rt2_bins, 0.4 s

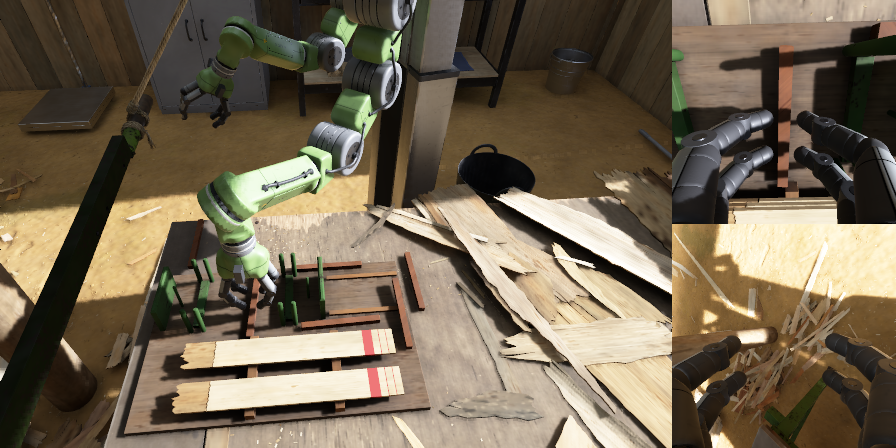R 466 -114 865, 55 -14 -82, -83 -17 -53, 73, tips 18 -45 147, 18 44 146, -18 44 146, -18 -44 146. L 428 471 765, 0 -1 -100, -96 27 0, 20, tips 18 18 146, 18 -18 146, -18 -18 146, -18 18 147. Base. Camera 413 994 1438, -21 -69 -69, -95 30 0

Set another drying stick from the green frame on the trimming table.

0 128 128 128 128 128 128 107 128 128 128 128 128 128 128 128 128 128 128 128 128 128 117 128 128 128 210 128 128 128 128 128 128 128 128 128 128 128 128 128 128 128
